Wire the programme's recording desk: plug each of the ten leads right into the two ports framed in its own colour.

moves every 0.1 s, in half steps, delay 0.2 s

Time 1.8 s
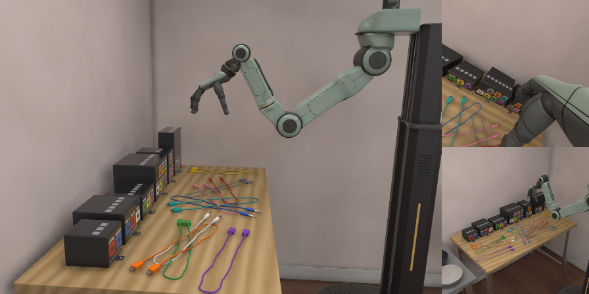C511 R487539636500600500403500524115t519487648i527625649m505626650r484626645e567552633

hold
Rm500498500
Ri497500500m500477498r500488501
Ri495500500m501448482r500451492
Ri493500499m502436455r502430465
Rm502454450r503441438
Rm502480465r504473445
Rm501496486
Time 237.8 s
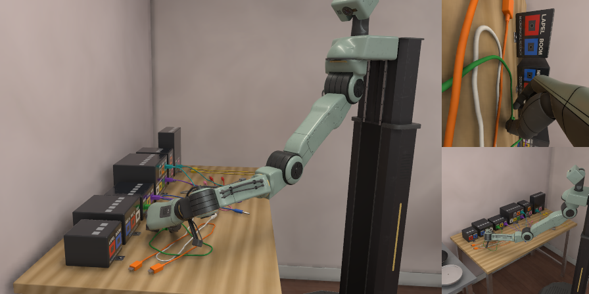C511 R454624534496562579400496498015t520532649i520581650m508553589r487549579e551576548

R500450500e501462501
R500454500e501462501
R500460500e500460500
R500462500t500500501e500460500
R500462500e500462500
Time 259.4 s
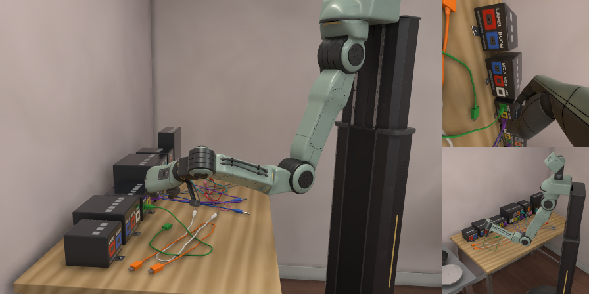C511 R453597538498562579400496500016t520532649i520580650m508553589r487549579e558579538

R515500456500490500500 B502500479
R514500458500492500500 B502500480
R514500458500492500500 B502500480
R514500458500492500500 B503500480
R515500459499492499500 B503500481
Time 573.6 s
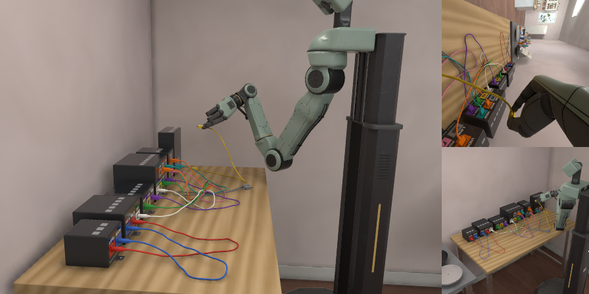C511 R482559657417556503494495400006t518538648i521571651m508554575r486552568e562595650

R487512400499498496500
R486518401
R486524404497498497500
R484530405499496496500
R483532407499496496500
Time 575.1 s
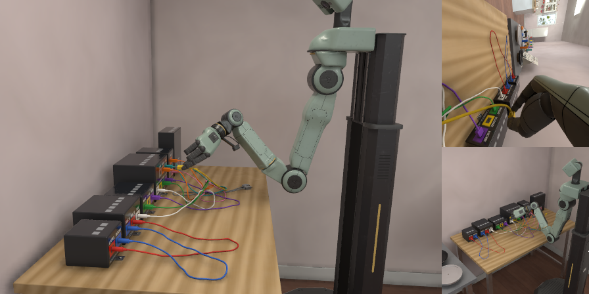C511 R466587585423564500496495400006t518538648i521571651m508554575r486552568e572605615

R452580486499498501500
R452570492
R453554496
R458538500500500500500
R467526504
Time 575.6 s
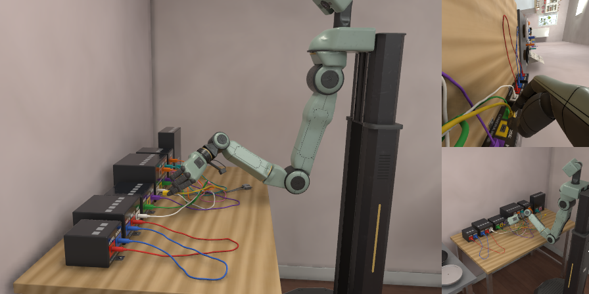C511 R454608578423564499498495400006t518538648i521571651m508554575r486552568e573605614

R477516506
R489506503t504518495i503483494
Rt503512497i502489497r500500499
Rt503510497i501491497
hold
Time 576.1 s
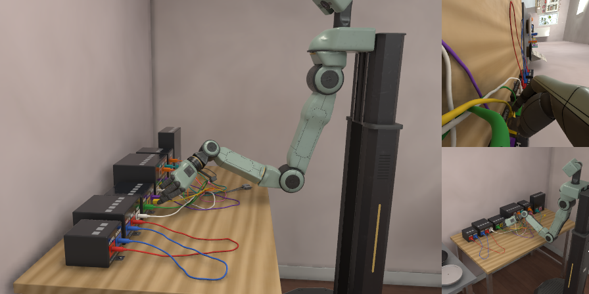C511 R446615578423564499498495400006t518538648i521571651m508554575r486552568e568604613

R499502501t502512497i501489497
R494504500499504501500t502514496i502487496
R493504499494508503500
R494502497496506501500
R494500500
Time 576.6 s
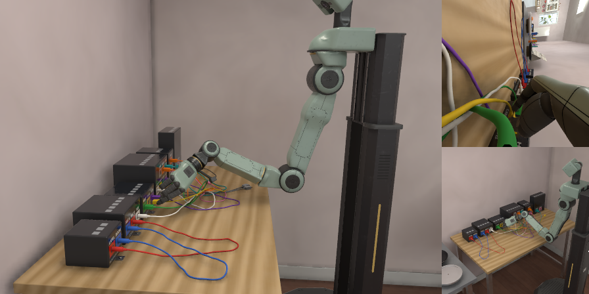C511 R445615578423563499496494400006t519538648i521571651m508554575r486552567e569604613

R493500501
R494502500
R494500500
R494500500
Rt502517495i503484495r500500501
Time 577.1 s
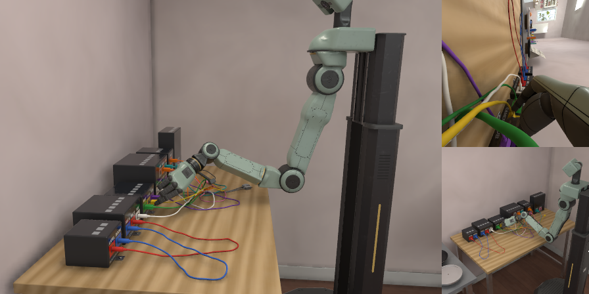C511 R444616578422563500494493400006t520538648i521571651m508554575r486552567e569604613

R496500501t501519494i503481493
Rt502522493i504479492
Rt502525492i504476491
Rt503527490i505474489
Rt503528489i504472488
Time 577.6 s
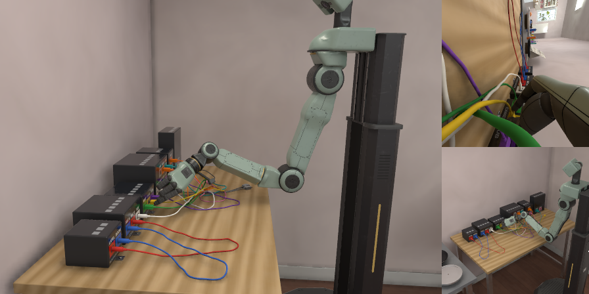C511 R443616578422563500494493400006t520538648i522571651m508554575r486552568e568604613

hold
R500500497t509522493i493476489
R496498499t512525491
R493500501t511528490i503474489
hold
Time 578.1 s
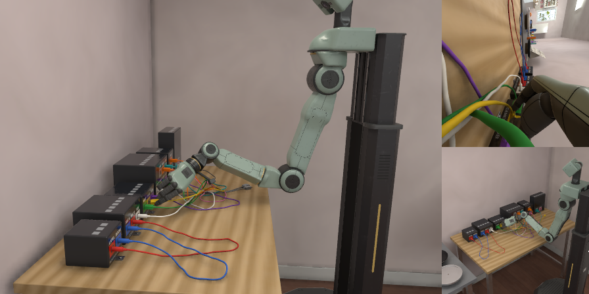C511 R444616578423563500494493400005t515539648i523570650m508554575r486552568e568604613

Ri499473488
Ri496472487
R499500499t509527490
R497500500t510528490i501473488
R494500503i505475490
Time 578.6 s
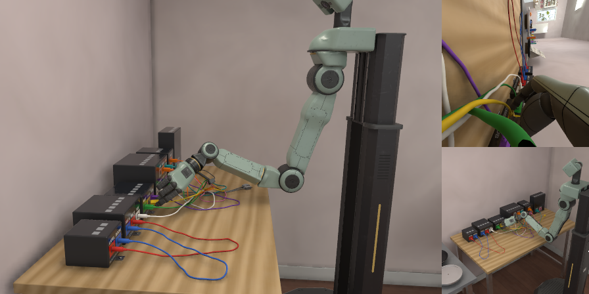C511 R443616578423563500494493400005t518539648i523570650m508554575r486552568e568604613

hold
Ri499472488
Rt509524491i489472487
R500500497t512515495i489479491r500500499
R494498503500502503500t511516495i499479492
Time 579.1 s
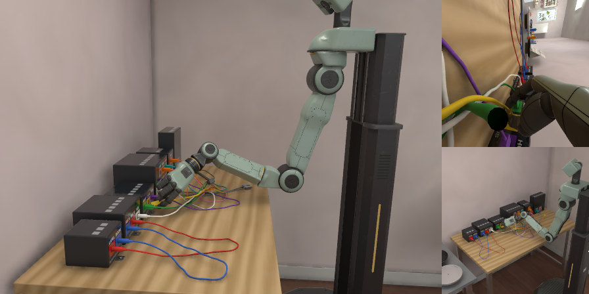C511 R443616578422563500494493400000t517543647i536569651m508554575r486552568e568604613

Rt504516495i502484494
Rt499519494i502482494
Rt498521493i503479492
Rt499524492i504476491
Rt500526491i505473489
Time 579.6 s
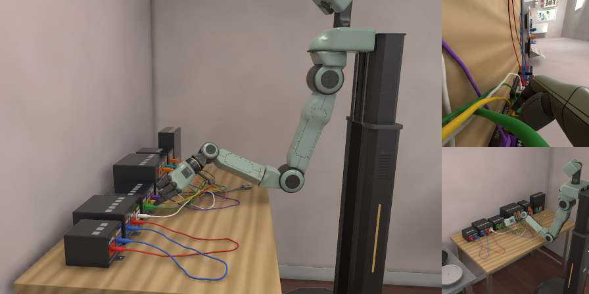C511 R443616578422563500494492400006t526539648i521572651m508554575r486552567e568604613

Rt499523492i504476491
R499500499t499521493i504477492
Rt498519494i503478492
R500500500i504479492
Rt499518494i503480492
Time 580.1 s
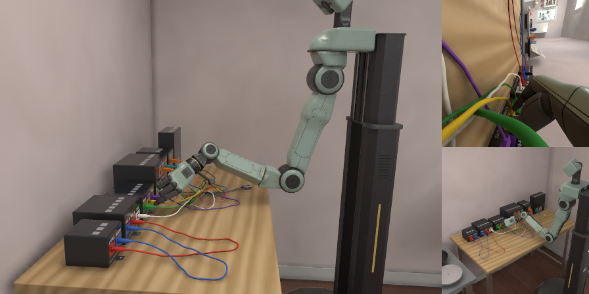C511 R443616578422563500493492401005t524539648i521572651m508554575r486552567e568604613

Rt499517494i503480493
Ri503481494
Rt499517495
R501500499
R503500500
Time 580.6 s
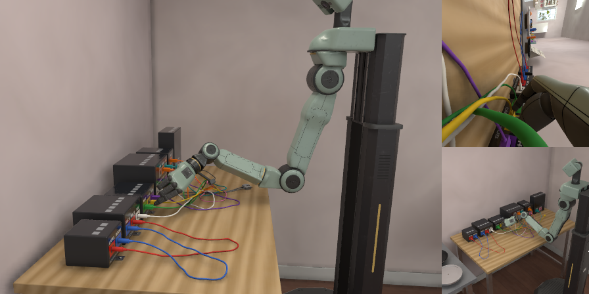C511 R443616578422563500493492401006t522539648i521572651m508554575r486552567e569604613

R503500500t501515496i502483494
R503500500t501510497i501489496
Rt501508498i500492497
hold
Rr500500501
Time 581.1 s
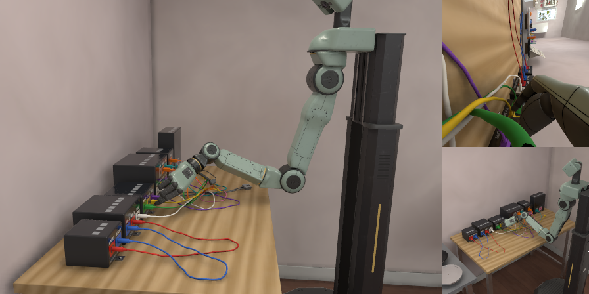C511 R444616578422562500493492401006t520538649i522571651m508554575r486552567e569604613

hold
hold
hold
R500498503
hold
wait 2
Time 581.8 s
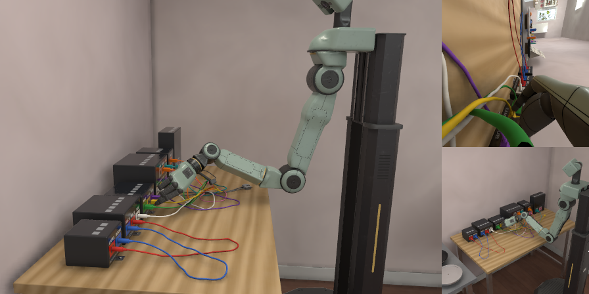C511 R444616578422563500493492400007t520537649i521572651m508554575r486552568e569604613

R500500497503500497500
R500500497507500493500
R500502497507500493500
R500502497507502493500
hold
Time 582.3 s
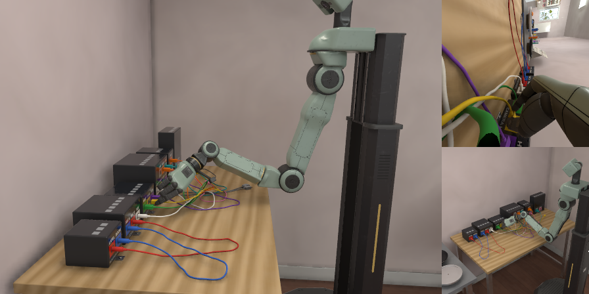C511 R444616578424565503493496400007t520537649i521572651m508554575r486552568e567603613

hold
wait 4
R500500497
hold
hold
hold
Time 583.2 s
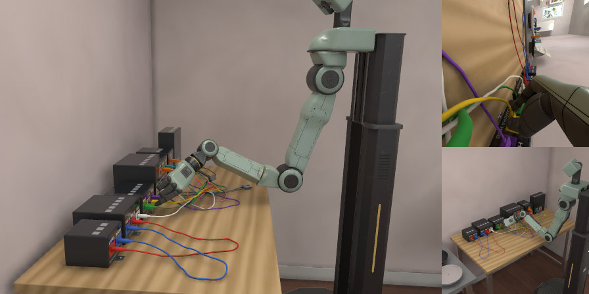C511 R444616578426567505492498400007t520537649i521572651m508554575r486552568e567603612

R499498501503500500500t500510497i501491497
R500498503504500501500
hold
R500500500i501490498
R496500499
R494500500
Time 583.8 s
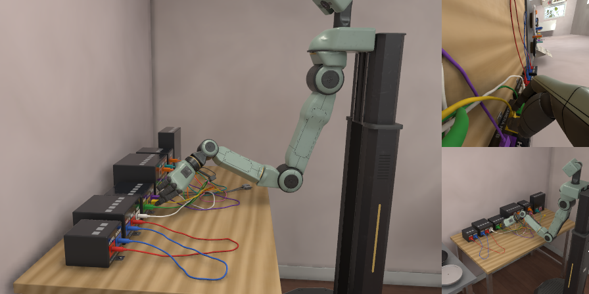C511 R444616578425566506492500400006t518538648i521572650m508554575r486552568e566603612

R493500501
R493500501
Rt502511497i502488496
Rt502513497i502486495
Rt502515496i503484495
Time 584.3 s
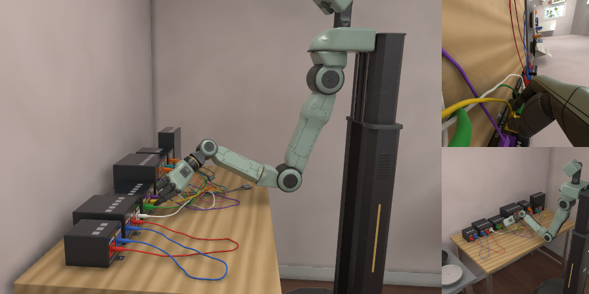C511 R443616578425566506493500400006t519538648i521572651m508554575r486552568e565603612

Rt502517495i503483494
Rt502520494i503482494
Rt502521494i503481493
hold
Rt502520494
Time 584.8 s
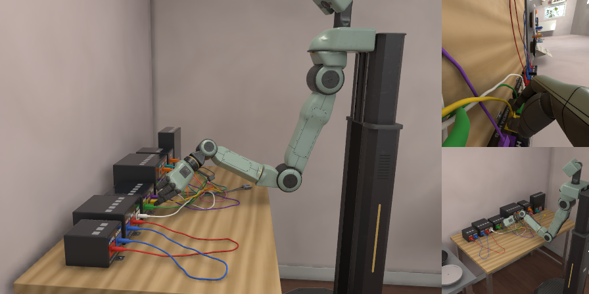C511 R443616578425566506493500400006t519538648i522571651m508554575r486552568e565603612

hold
hold
R497500500
hold
hold
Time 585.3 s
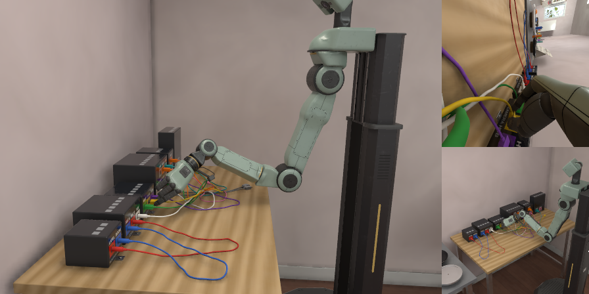C511 R443616578425566506493500400006t518538648i522571651m508554575r486552568e565603612

hold
hold
hold
Rt504520494
hold
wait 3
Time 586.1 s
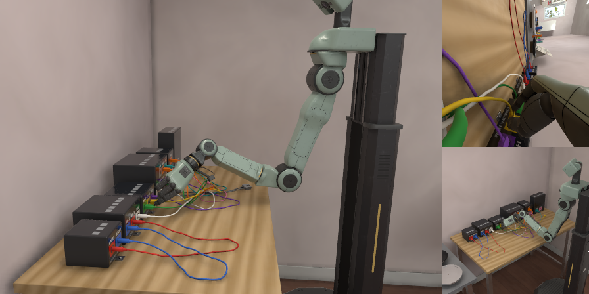C511 R443616578425566506493500400006t519538649i522571651m508554575r486552568e565603612

R496502501t504527490i503475490
R494502503497502500500t505529489i504474489
R494500503494502500500i505473489
R493500504
R492502503499500501500
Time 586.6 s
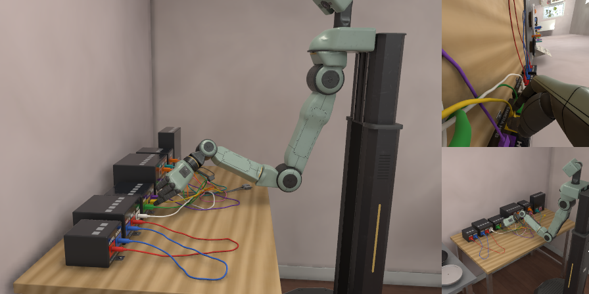C511 R443616578425566505492499400005t519538648i522571651m508554575r486552568e565603612

R490502501
hold
hold
hold
hold
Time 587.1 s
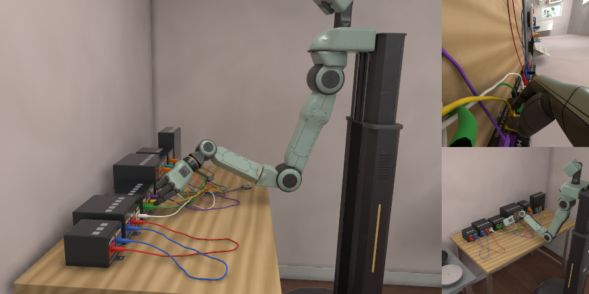C511 R442616578425566504492497400005t521539648i523571651m508554575r486552568e565603612

hold
hold
hold
hold
Rt502527490i504472488
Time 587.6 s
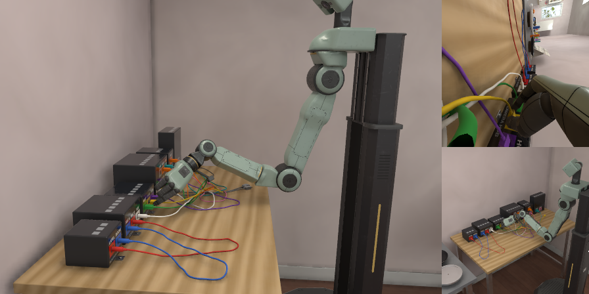C511 R442616578425566504492498400005t521539648i523571651m508554575r486552568e565603612

hold
hold
R494500500
R496500501
hold
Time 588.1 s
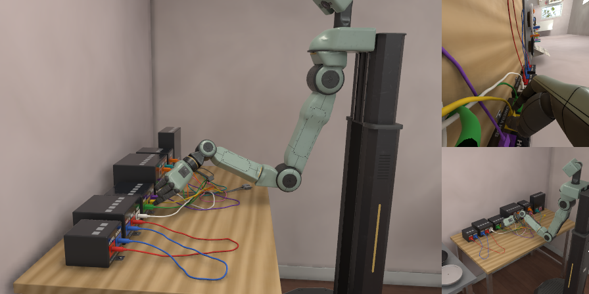C511 R442616578425566504492498400005t521539648i521571651m508554575r486552568e565603612

hold
hold
Rt500527490
hold
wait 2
R493502499t502531487i506467485
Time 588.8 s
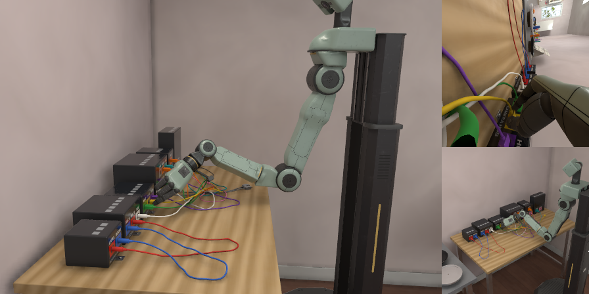C511 R442616578425566504492498400005t520539648i521571651m508554575r486552568e565603612

R492502500t502536484i507463481
R490500501t502537484i507462481
R489502500
R487502501
R484502501
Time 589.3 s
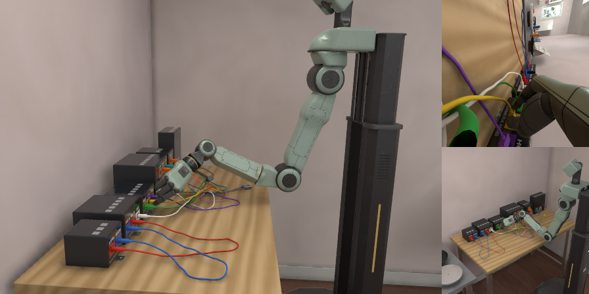C511 R442616578425566504492497400005t521539648i522571651m508554575r486552568e564602612

R484502501
hold
R486502503
hold
Rt502540481i507458477
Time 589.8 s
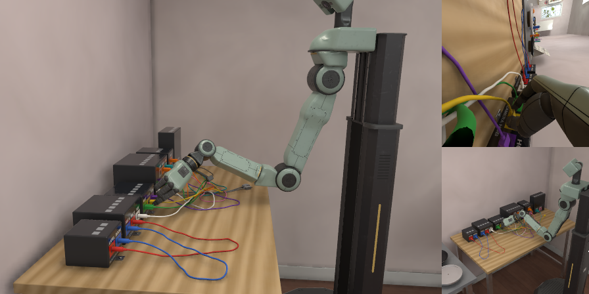C511 R442616578425566504492497400005t521539648i522571651m508554575r486552568e564602612

R484502501499498501500t503543479i508456475
R483502503497496500500t503544478i508455474
R482500504t504543479
R480500503
hold
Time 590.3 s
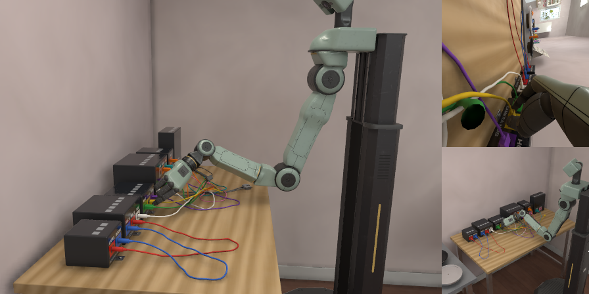C511 R441616579426567502494496400004t521540648i522571651m508554575r486552568e563602613

R480504503500502503500
R484504501500502500500i509454473
R486502503
hold
hold
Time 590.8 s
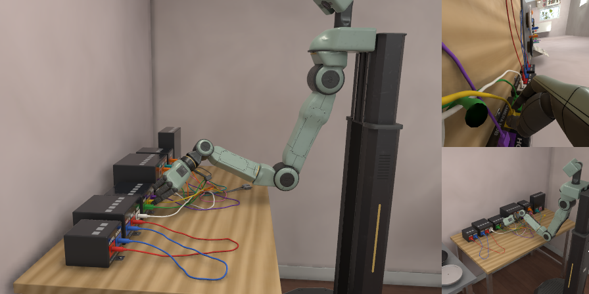C511 R440616579426567502493496400004t522540648i522571651m508554575r486552568e562602613

R484502501t504542480i509456475
Rt503540481i508456476
Ri508457476
Rt503539482i508458477
R489502503
R493500501
R497500500i508459478
R500500500500502500500
R503500500
R504500499
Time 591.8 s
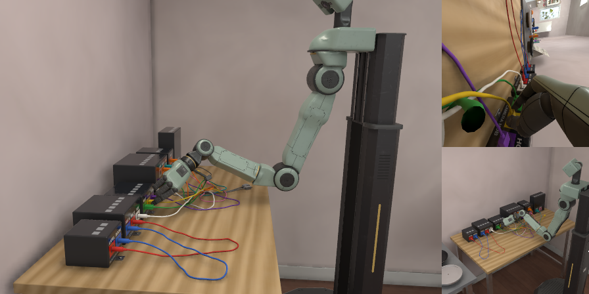C511 R440616578426567503493496400004t522540648i522571651m508554575r486552568e563602613

Rt504536484i508461480r500500499
hold
Rt504538482i508459478
hold
Rt503530488i506468485
Rt501510497i502489496
Rt500499500i499500500
Ri499500500
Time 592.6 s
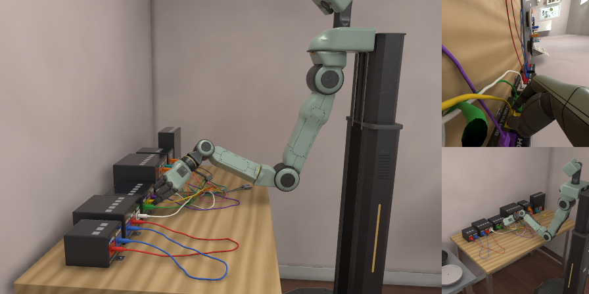C511 R441616578426567503492496400005t521540648i522571651m508554575r486552567e563602613

Ri499500500
Rt501500500i500500499
Rt501498499i500502499
R501498501t500494500i499507499m500498503r500499504
Rt499492500i499508499m500499505r500497507
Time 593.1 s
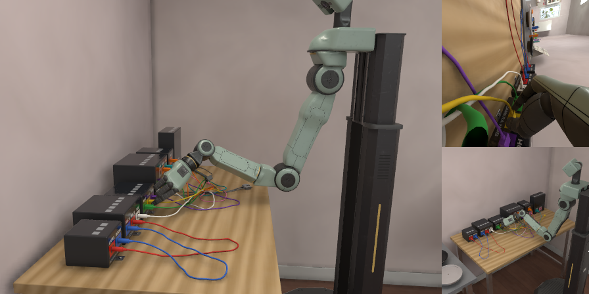C511 R441616578426567503492496400009t520537648i521574651m508554575r486552567e564602613

R499500501t499496501i499505500m500499509r500497508
R500498500t499500500i500501500m500500508r500498508
R513482499m500500504r500500506
R528464500m500500503
R542446506500506500500t500501500m500500503
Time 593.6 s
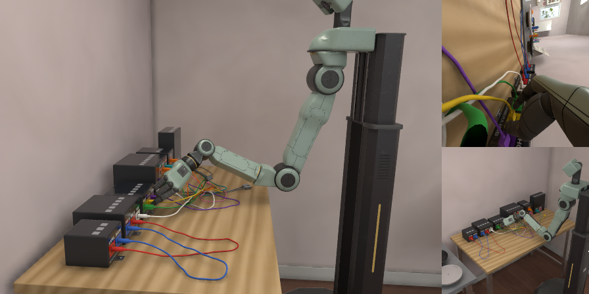C511 R441615578426567503492496400017t520531648i520581650m508552585r486548577e564602613

R554434517499512501500r500500501
R562430537500518503500m499500503
R565432559501526501500
R560442585500528500500
R551454602500528500500
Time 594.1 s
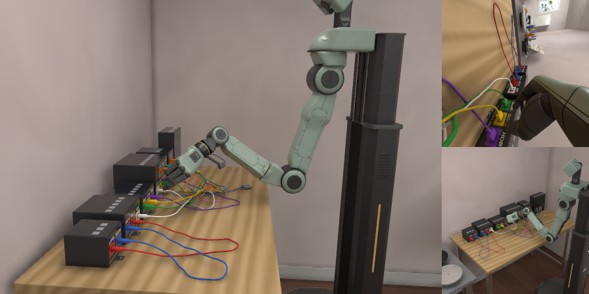C511 R454600583425566509484496401016t520532648i520581650m508552588r486549580e571604613

R545464610501528501500
R541470612501526501500
R537476613503526500500
R533482617503526500500
R529490622503526500500
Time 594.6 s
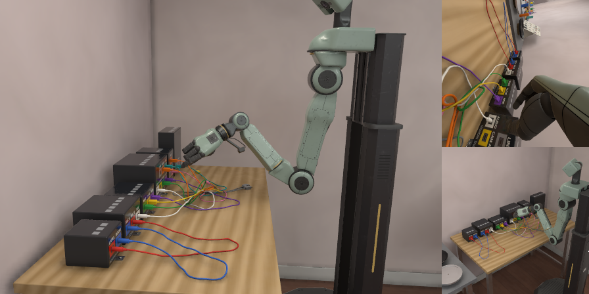C511 R468588611429565527460495408016t520532648i520581650m508552589r486549580e580606617

R524496623501526501500
R519504623501526501500
R513514626503526500500
R506522624503526500500
R502528623503526500500
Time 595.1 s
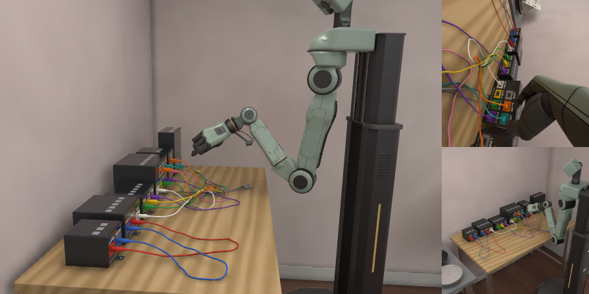C511 R476585644436564543440495420016t520532648i520581650m508552589r486549580e583607621

R500534622503526500500
R496540620503526500500
R493542620503528500500
R493546617501528501500
R490548609503530503500
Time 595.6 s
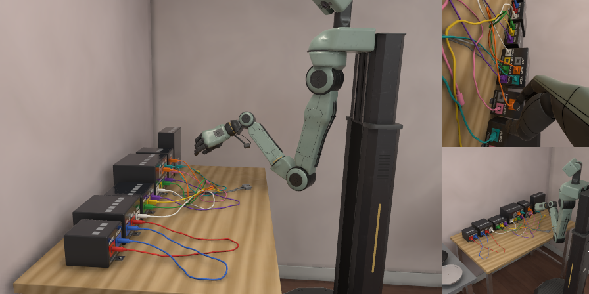C511 R477593678448563557424495436016t520532648i520581650m508552589r486549580e582606626

R487550595504530501500
R489554568503526500500
R490554544503520500500
R494546523503512500500
R499536507
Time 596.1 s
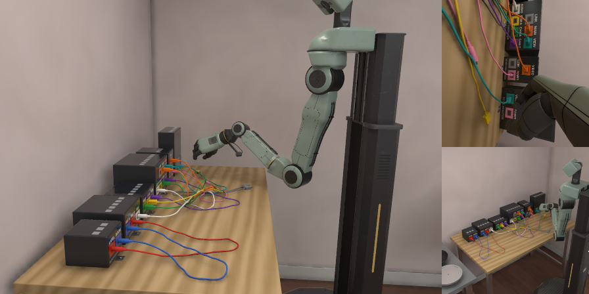C511 R474606706464563569410495458016t520532648i520581650m508552589r486549580e579605630

R500520500
hold
R500502500
R499502499
R500502500
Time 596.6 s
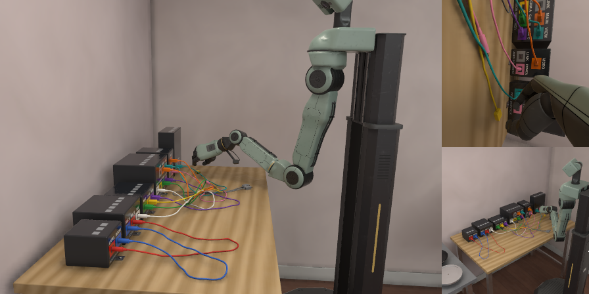C511 R474614709468562572407496462016t520532648i520581650m508552589r486549580e580605629

R497510503
R496522507
R494530508
R493532507
R494530506
